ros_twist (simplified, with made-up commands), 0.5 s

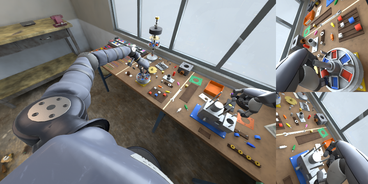R 521 -189 1024, 0 0 -100, 91 42 0, 25, tips 16 19 106, 16 75 108, 6 43 74, -10 40 66, -22 39 59. L 652 362 860, 19 8 -98, -37 93 0, 9, tips 15 -29 124, 16 -62 125, 7 -45 62, -10 -42 56, -22 -42 51. Base. Head 35 52. Camera 111 44 1383, 50 36 -79, 58 -81 0

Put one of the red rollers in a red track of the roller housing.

right_twist: {linear: {x: 0.000, y: 0.000, z: 0.000}, angular: {x: 0.00, y: 0.00, z: 0.00}}
right_gripper: {position: 0.025}
right_thumb: {thumb_x: 0.000, thumb_y: 0.000, thumb_z: 0.000}
right_index: {index_x: 0.000, index_y: 0.000, index_z: 0.000}
right_middle: {middle_x: 0.000, middle_y: 0.000, middle_z: 0.000}
right_ring: {ring_x: 0.000, ring_y: 0.000, ring_z: 0.000}
right_little: {little_x: 0.000, little_y: 0.000, little_z: 0.000}
left_twist: {linear: {x: 0.001, y: -0.001, z: 0.036}, angular: {x: 0.00, y: 0.00, z: 0.00}}
left_gripper: {position: 0.009}
left_thumb: {thumb_x: 0.000, thumb_y: 0.000, thumb_z: 0.000}
left_index: {index_x: 0.000, index_y: 0.000, index_z: 0.000}
left_middle: {middle_x: 0.000, middle_y: 0.000, middle_z: 0.000}
left_ring: {ring_x: 0.000, ring_y: 0.000, ring_z: 0.000}
left_little: {little_x: 0.000, little_y: 0.000, little_z: 0.000}
cmd_vel: {linear: {x: 0.000, y: 0.000}, angular: {z: 0.000}}
head: {pan: 0.00, tilt: 0.00}
